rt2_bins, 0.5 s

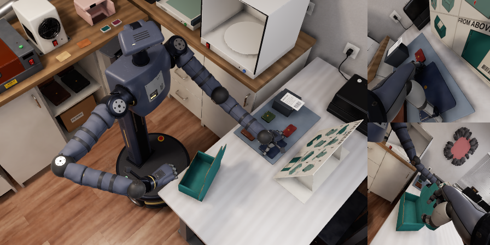R 415 -281 1053, 9 41 -91, 20 88 42, 17, tips 15 24 125, 15 69 125, 6 43 75, -10 40 66, -22 39 59. L 688 262 812, 1 1 -100, -19 -98 -1, 96, tips 15 29 114, 21 -121 115, 4 -125 116, -12 -121 114, -28 -115 94. Base. Camera 869 -772 2418, -34 45 -82, 81 59 -1

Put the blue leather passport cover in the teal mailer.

0 128 128 128 128 128 128 210 128 128 128 128 128 128 128 128 128 128 128 128 128 128 128 128 128 128 128 128 128 0 127 128 128 128 130 128 128 127 126 128 128 127 128 131 130 128 128 128
